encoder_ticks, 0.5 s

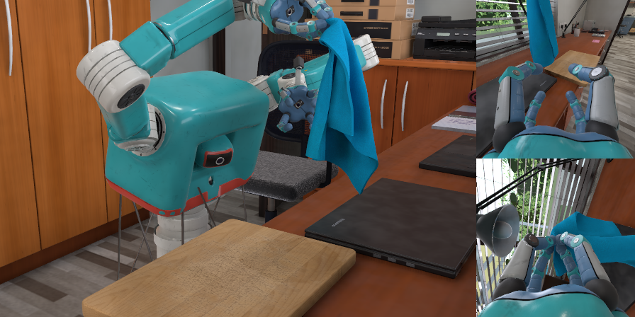R joints 124 78 -56 114 -128 93 98, 555 -289 379, 96 -21 -18, -4 53 -85, 0, tips 0 -6 120, 7 0 121, 0 7 120, -9 0 122. L joints 125 42 -84 125 14 -49 -120, 442 -135 185, 54 -83 -10, -55 -45 70, 56, tips 0 35 123, 34 0 123, 0 -35 123, -34 0 123. Torso joints 156. Camera 952 -1126 399, -54 80 -27, 83 56 0
3459,2937,1405,3349,590,3109,3159,0,0,-6,120,7,0,121,0,7,120,-9,0,122,3474,2522,1088,3465,2209,1491,688,56,0,35,123,34,0,123,0,-35,123,-34,0,123,156

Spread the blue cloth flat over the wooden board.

3459,2937,1405,3349,590,3109,3160,0,0,21,96,-31,0,80,0,-30,82,31,0,79,3474,2522,1088,3465,2209,1491,688,56,0,35,123,34,0,124,0,-35,124,-34,0,124,156
